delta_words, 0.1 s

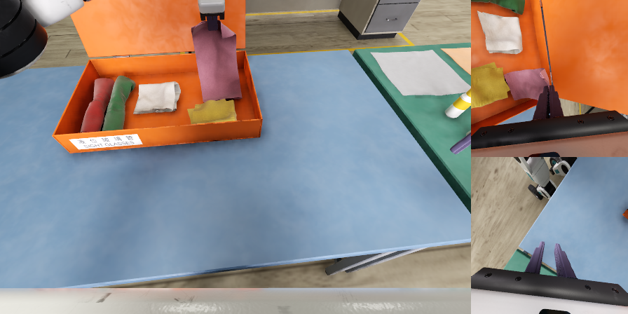R 358 264 193, 0 100 0, -55 0 83, 27. L -58 257 590, -6 81 59, -9 -59 80, 3. Base. Head 0 55. Camera 461, 0 82 57, 100 0 0

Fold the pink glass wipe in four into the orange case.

L left 2 down 10 away 16 tipaway 1 close 2 B500500500
